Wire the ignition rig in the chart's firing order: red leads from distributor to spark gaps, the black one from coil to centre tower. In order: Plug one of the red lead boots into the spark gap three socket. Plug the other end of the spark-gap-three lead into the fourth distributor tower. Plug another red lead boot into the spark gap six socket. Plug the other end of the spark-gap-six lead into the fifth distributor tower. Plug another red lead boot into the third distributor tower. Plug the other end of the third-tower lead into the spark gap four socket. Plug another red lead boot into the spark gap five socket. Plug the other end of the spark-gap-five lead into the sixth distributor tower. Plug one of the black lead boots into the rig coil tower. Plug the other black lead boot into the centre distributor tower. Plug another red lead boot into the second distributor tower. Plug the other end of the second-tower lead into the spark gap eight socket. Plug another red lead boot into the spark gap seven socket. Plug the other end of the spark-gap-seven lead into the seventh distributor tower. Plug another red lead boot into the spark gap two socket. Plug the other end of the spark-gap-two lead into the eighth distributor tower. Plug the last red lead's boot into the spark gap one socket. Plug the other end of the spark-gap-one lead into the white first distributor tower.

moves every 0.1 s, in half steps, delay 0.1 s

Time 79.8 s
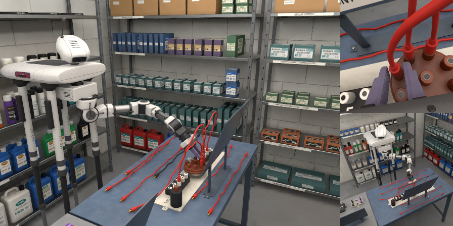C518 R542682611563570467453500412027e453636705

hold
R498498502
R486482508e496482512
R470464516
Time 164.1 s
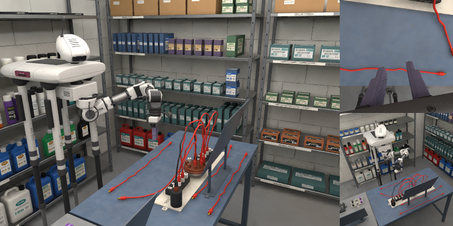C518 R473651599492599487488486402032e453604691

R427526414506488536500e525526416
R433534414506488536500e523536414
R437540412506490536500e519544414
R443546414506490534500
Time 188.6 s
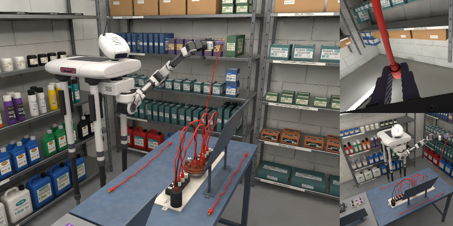C518 R588532740593488534466500594015e475595762

B487483500
B482476500
B478470500
B474466500
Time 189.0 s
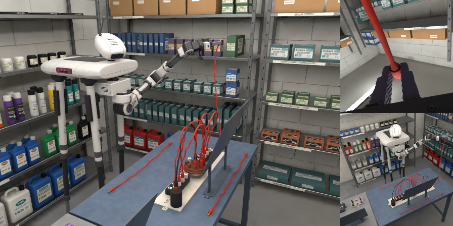C518 R578532736593488534466500594015e465595757

B472463500
B470461500
B470459501
B470459501
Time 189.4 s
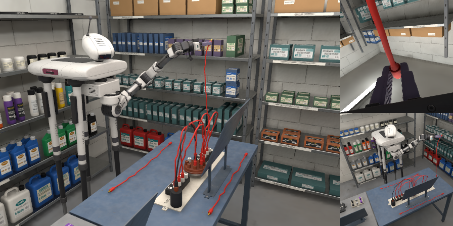C518 R562532728593488534466500594015e451595750

B470461500
B472464500
B475467500
B479471500
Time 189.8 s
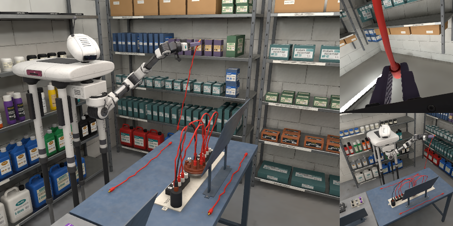C518 R543532719593488534466500594015e431595741

B483477500
B488484500
B492490500
hold
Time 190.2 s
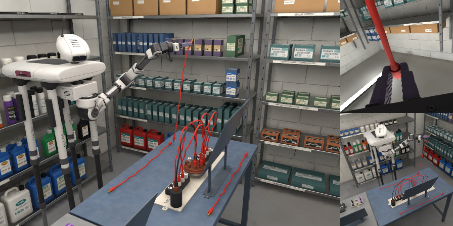C518 R531532713593488534466500594015e419595735

hold
hold
hold
hold
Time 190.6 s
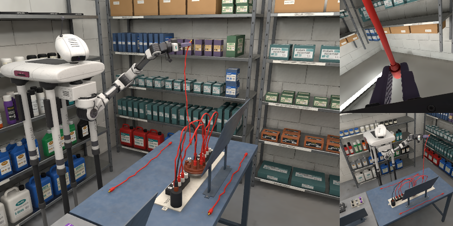C518 R531532713593488534466500594015e419595735

hold
hold
hold
hold
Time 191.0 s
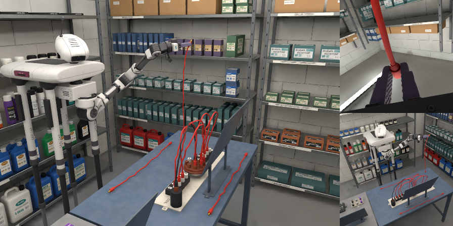C518 R531532713593488534466500594015e419595735

hold
hold
hold
R482500456500504502500
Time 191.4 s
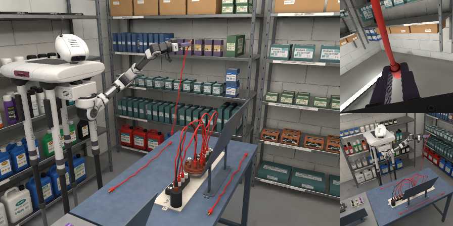C518 R530532713593488534466500594015e419595735

R465502412500506502500
R457500390500508504500e528498476
R459500392500508504500e534500470
R461502394500508504500e530490466
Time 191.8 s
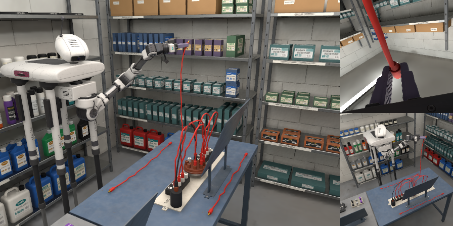C518 R524532695595490529471499596015e423594731

R459500394500508504500e538496458
R457500394500508504500e538492454
R459502394500508504500e542494448
R459500394500508504500e544494440
